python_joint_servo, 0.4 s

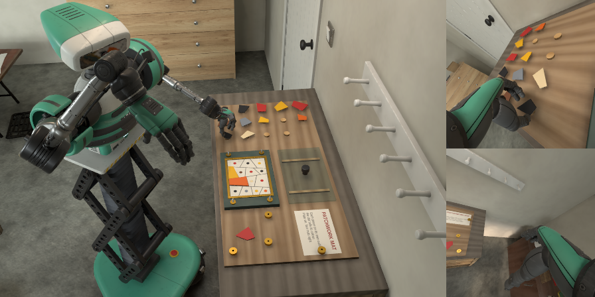R joints 124 44 -71 66 -99 104 -160, 507 -305 640, 0 0 -100, 100 0 0, 96, tips 15 -12 123, 21 106 124, 4 106 125, -13 107 122, -28 104 102. L joints -37 43 11 131 4 -98 100, 250 435 53, -2 1 -100, -13 -99 0, 39, tips 15 -20 125, 24 -74 125, 6 -74 125, -10 -40 66, -21 -39 60. Torso joints 389. Base. Camera 1012 -924 1319, -38 65 -66, 88 47 -4
right.servo_j([2.171, 0.766, -1.241, 1.148, -1.734, 1.816, -2.788])
right.gripper.move(0.096)
right.move_thumb(0.015, -0.012, 0.123)
right.move_index(0.021, 0.106, 0.124)
right.move_middle(0.004, 0.106, 0.125)
right.move_ring(-0.013, 0.107, 0.122)
right.move_little(-0.028, 0.104, 0.102)
left.servo_j([-0.644, 0.756, 0.193, 2.280, 0.072, -1.713, 1.738])
left.gripper.move(0.039)
left.move_thumb(0.015, -0.020, 0.125)
left.move_index(0.024, -0.074, 0.125)
left.move_middle(0.006, -0.074, 0.125)
left.move_ring(-0.010, -0.040, 0.066)
left.move_little(-0.021, -0.039, 0.060)
torso.move(0.389)
base.move(0.000, 0.000, 0.000)

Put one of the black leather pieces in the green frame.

left.servo_j([-0.616, 0.737, 0.153, 2.233, 0.049, -1.687, 1.762])
left.move_thumb(0.015, -0.020, 0.124)
